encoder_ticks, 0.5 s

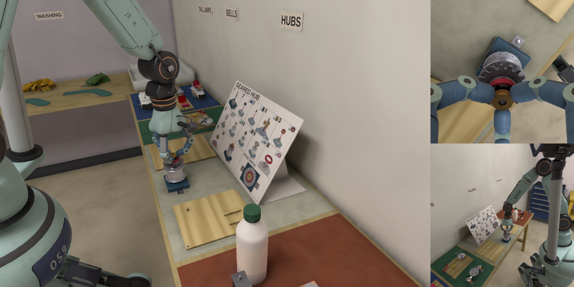R joints -35 13 127 -13 31 -156, 282 216 90, 0 0 -100, -93 -37 0, 20, tips 0 -17 132, 15 9 133, -16 9 133. Torso joints 146. Base. Camera 426 -438 490, -3 87 -48, 100 0 -6
1645,2196,3494,1903,2403,273,20,0,-17,132,15,9,133,-16,9,133,146,0,0,2048

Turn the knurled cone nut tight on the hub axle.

1644,2196,3495,1903,2404,248,2,0,-13,130,8,4,128,-9,5,128,146,0,0,2048
